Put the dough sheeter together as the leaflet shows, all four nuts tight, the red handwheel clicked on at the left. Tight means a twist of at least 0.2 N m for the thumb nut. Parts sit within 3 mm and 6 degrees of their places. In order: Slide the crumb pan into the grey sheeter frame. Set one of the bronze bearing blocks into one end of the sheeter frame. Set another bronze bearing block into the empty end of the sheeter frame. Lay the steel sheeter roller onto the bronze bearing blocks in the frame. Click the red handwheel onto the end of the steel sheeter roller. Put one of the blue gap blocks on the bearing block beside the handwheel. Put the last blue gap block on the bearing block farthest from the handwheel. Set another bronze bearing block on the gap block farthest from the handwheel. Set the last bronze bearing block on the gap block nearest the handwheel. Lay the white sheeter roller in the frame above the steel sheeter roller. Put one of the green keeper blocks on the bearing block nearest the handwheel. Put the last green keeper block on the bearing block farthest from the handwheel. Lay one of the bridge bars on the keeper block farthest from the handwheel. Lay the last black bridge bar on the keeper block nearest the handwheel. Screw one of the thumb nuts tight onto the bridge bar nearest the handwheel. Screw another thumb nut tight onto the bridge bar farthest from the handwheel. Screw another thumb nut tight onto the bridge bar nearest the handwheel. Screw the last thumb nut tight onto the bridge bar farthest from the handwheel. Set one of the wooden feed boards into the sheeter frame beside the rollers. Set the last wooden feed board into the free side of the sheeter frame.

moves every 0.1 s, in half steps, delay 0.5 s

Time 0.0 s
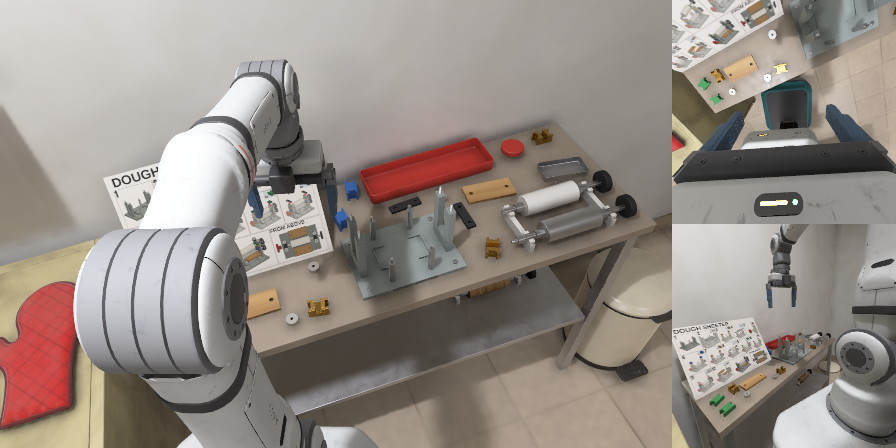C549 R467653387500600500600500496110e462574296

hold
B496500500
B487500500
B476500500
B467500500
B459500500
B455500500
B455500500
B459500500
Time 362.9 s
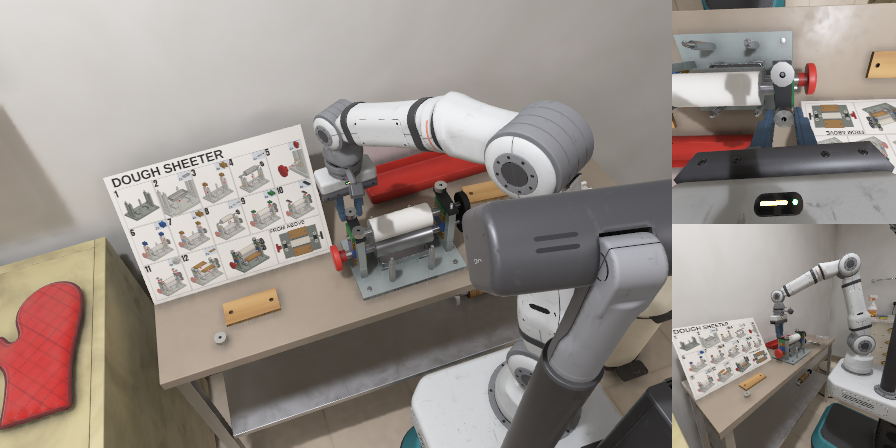C549 R486699424501600499406500465025e547608363

R496500498500588500500
R496500498500602500500
R496500498500604500500
R496500498500606500500
R496500498500606500500
R496500498500604500500
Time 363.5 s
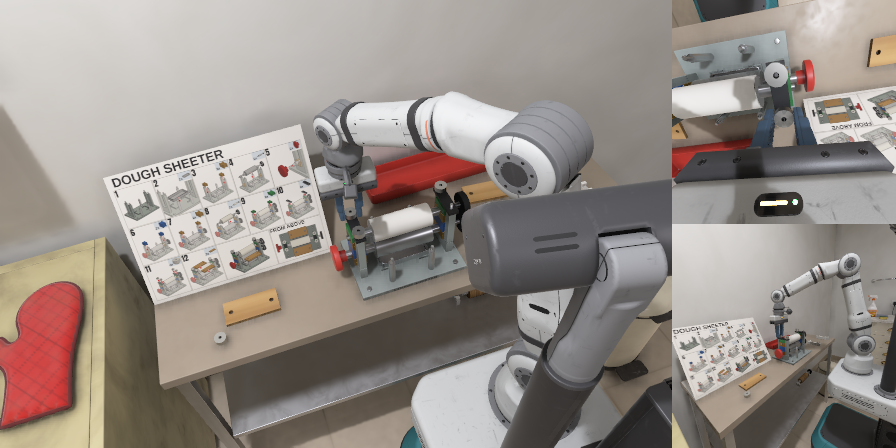C549 R486699424501600499401500487024e547608363

R496500498500604500500
R496500498500606500500
R496500498500606500500
R496500498500606500500
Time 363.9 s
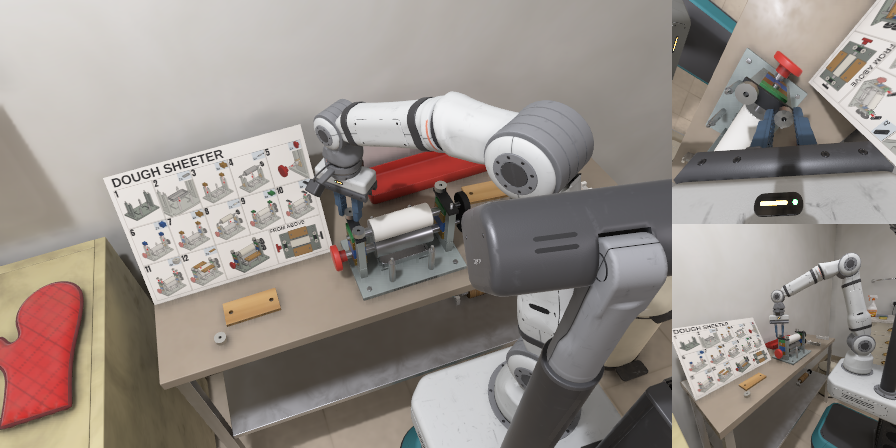C549 R486699424500600499426501568024e547608363

R496500498500606502500
R498500498500604502500
R498500498498604502500
R498500496498606500500
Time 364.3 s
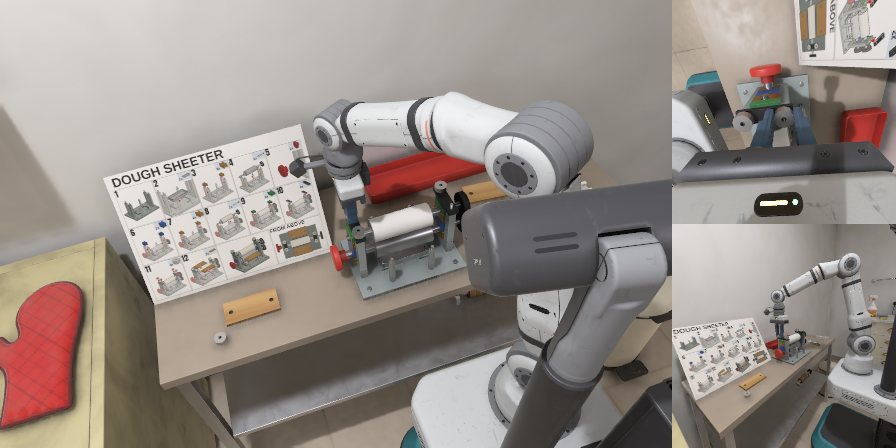C549 R486699424500600500486501599024e547608363

R498500496498606500500
R498500496500606500500
R496500496500606500500
R496500498500604502500
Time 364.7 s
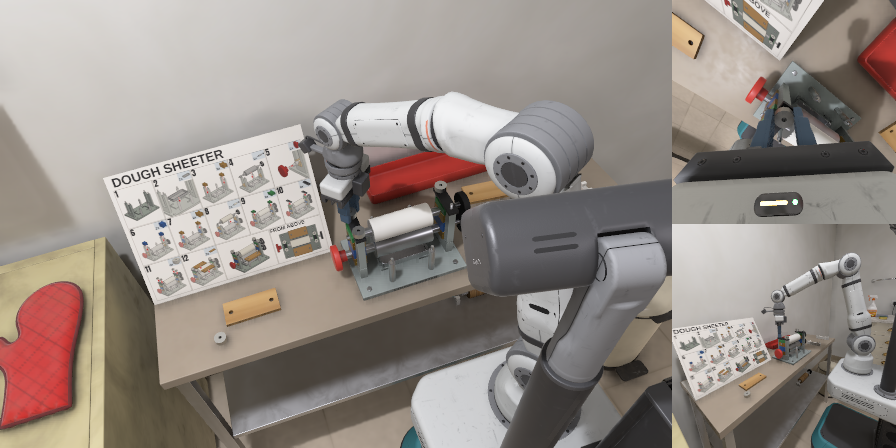C549 R486699424500600500559500580024e547608363

R496500498500604502500
R496500498500606500500
R496500498500602500500
R496500498500586500500
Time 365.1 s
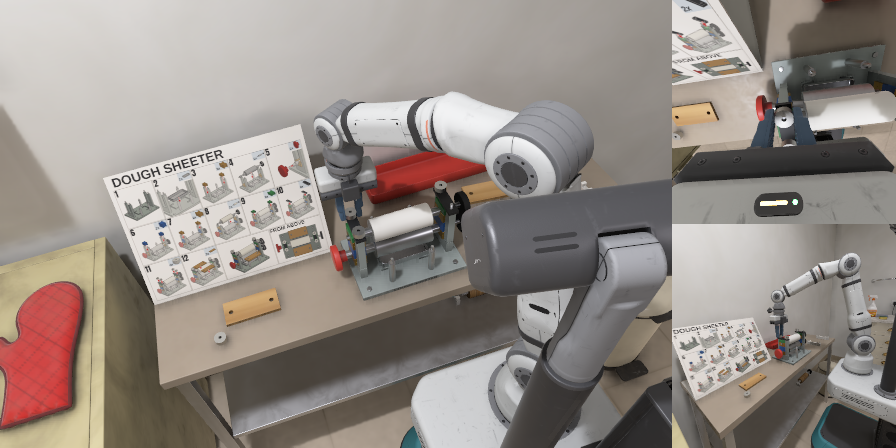C549 R486699424500600500599500514023e547608363

R496500498500568500500
R496500498500560500500
R496500498500558500500
R496500498500556500500
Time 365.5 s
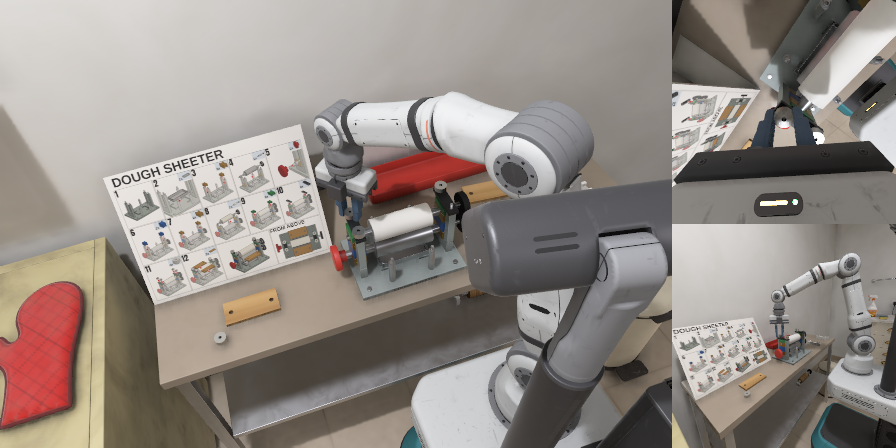C549 R486699424500600500581500441023e547608363

R496500498500556500500
R496500498500558500500
R496498498500558500500
R496498498500558500500
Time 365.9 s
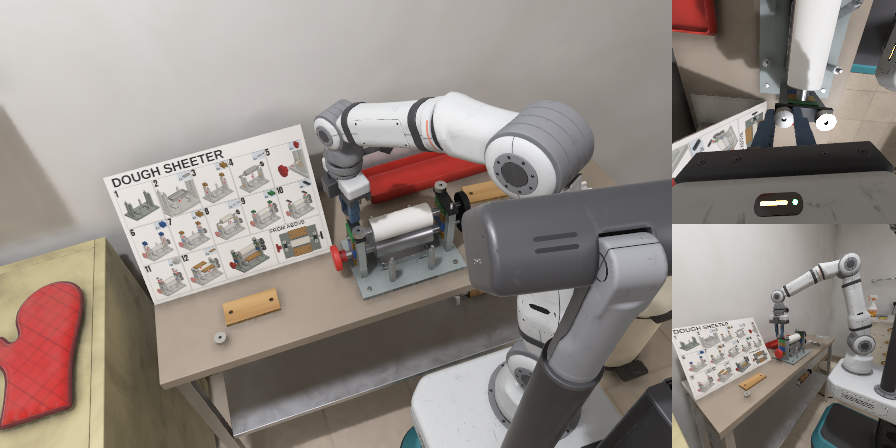C549 R486699424500600500541500409023e547608363

R496498498500558500500
R496498498500558500500
R496498498500554500500
R500500500500486500500
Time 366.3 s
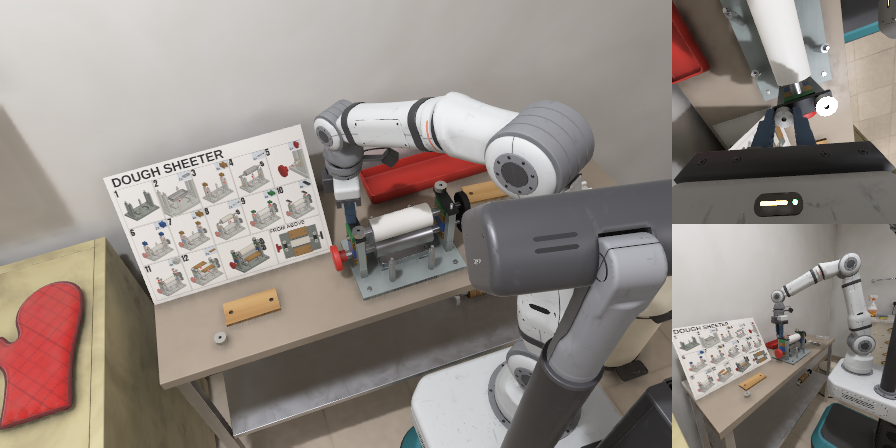C549 R486699424500600500500500400023e547608363

hold
hold
hold
hold
